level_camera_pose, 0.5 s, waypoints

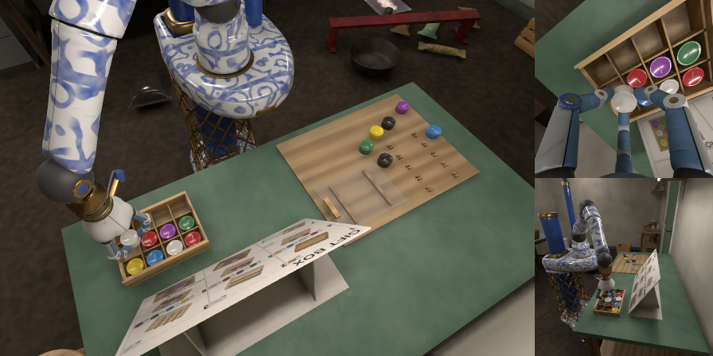R -306 651 247, 0 100 1, 85 1 -52, 33, tips 0 -24 146, 21 12 145, -21 12 146. Base. Camera 1511, 0 85 52, 100 0 0
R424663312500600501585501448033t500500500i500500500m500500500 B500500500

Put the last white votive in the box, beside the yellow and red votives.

R420664309499600501585501448017t500515494i482490491m518490491
